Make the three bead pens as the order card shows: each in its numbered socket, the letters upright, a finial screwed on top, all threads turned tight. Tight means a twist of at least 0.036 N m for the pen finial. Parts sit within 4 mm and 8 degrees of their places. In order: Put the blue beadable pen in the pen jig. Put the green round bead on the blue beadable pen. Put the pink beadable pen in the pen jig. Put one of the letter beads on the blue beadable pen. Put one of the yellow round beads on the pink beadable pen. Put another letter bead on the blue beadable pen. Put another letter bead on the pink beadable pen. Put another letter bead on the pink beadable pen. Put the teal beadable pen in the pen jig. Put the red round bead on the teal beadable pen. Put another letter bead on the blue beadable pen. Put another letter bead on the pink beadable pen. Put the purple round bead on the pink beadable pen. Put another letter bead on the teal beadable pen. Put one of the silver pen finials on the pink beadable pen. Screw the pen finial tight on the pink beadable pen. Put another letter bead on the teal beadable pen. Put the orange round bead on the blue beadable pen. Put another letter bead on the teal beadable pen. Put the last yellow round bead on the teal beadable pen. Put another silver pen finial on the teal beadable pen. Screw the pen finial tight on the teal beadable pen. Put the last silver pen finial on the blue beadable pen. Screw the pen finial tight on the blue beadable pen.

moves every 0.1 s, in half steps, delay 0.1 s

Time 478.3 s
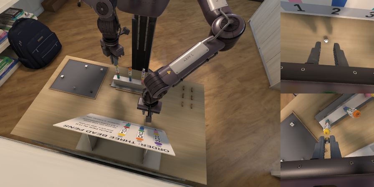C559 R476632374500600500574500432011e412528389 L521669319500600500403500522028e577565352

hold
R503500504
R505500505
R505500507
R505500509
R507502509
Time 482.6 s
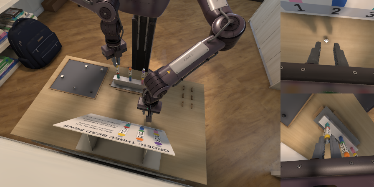C559 R478635375500600500586500551011e410540388 L521669319500600500403500522028e577564352

hold
hold
hold
R500500502500500500510
R500500502500500500509
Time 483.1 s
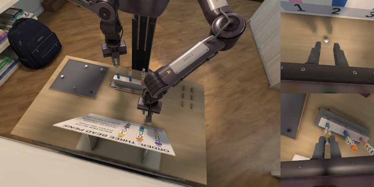C559 R478635375501600500596499527011e410540388 L521669319500600500403500522028e577564352

hold
hold
hold
hold
R500500502498476500500
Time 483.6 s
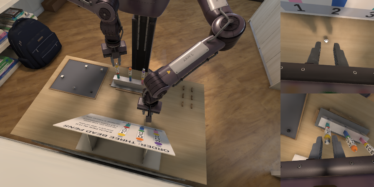C559 R478635375500600500596500527021e410540388 L521669319500600500403500522028e577564352

R500500502498434500500
R500498502500404500500e504482499
R500498502500394500500
R500498502500394500500
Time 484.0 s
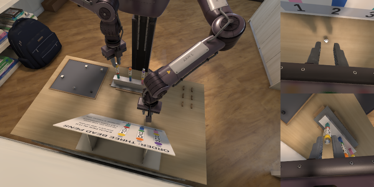C559 R477635375501600500569500573020e411538388 L521669319500600500403500522028e577564352

R500498502500394500500e508476499
R500500502500394500500
R500498502498394500500
R500498502498394500500
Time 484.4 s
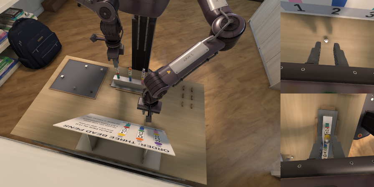C559 R478635375501600500495500600020e412534387 L521669319500600500403500522028e577564352

R500498502500394500500e512476498
R498500502500394500500
R500498502500394500500
R501498504500394500500e514478498
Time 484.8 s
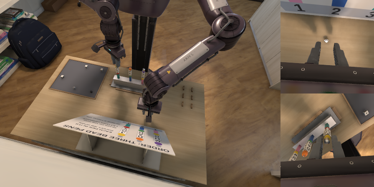C559 R477635375500600500424500565020e414529387 L521669319500600500403500522028e577564352

R500500502500394500500
R500500502500394500500
R498498502500394500500e514476502
R500498502500394498500
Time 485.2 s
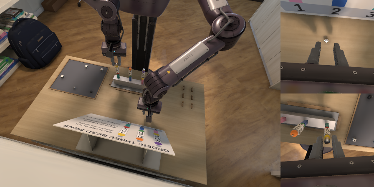C559 R478635375500600501401500489020e418525387 L521669319500600500403500522028e577564352

R500498502500394498500
R500498502500392500500e520476499
R498500502500394500500
R500500502500394500500e522476501
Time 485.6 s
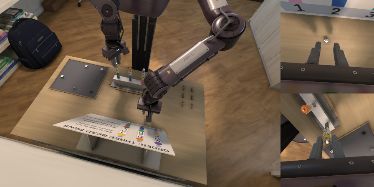C559 R478635375500600501440500420020e421519387 L521669319500600500403500522028e577564352

R500498502500394500500
R500498502500394500500
R498498502500394498500e523476505
R498498502500394500500
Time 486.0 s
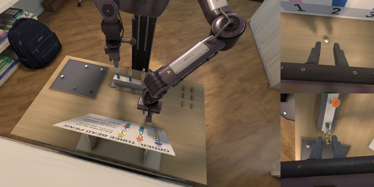C559 R478635375499600500517500401020e426513388 L521669319500600500403500522028e577564352

R500500502500394500500e506498499
R500500502500418500500
R498498502500462500500
R498498502500490500500
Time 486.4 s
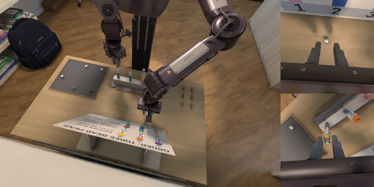C559 R477635375499600500574500433020e428511389 L521669319500600500403500522028e577564352

hold
R500500502500502500480
hold
hold
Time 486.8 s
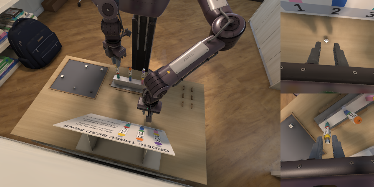C559 R478635375499600500575500434020e429510389 L521669319500600500403500522028e577564352

hold
hold
hold
hold
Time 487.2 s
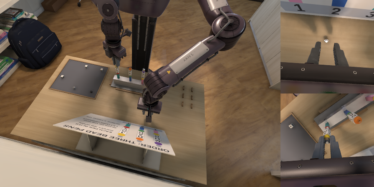C559 R478635375499600500575500434011e429510389 L521669319500600500403500522028e577564352

hold
R500498502500524500500
R500498502500566500500
R498500502500596500500
R498500502498606500500
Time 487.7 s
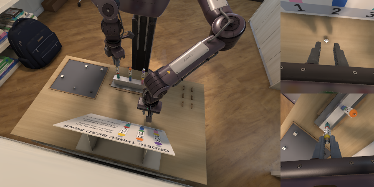C559 R478635375499600500549501413011e427512388 L521669319500600500403500522028e577564352

R500498502498606500500
R500498502500606500500
R500498502500606500500e484522498
R500500502498606500500
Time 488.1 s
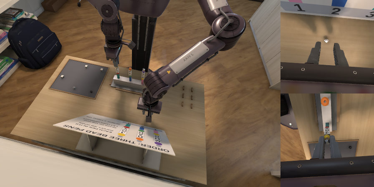C559 R478635375500600501470501405011e422518387 L521669319500600500403500522028e577564352

R500500502498606500500
R498498502500606500500
R498498502500606500500e486522500
R500500502500606500500
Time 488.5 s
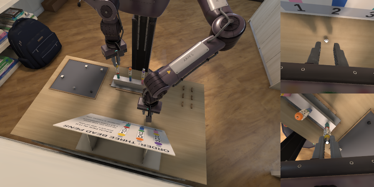C559 R477635375500600501410501456011e417524387 L521669319500600500403500522028e577564352

R500500502500604500500
R500500502500606502500e490522497
R500498502500608502500
R500498502500606500500
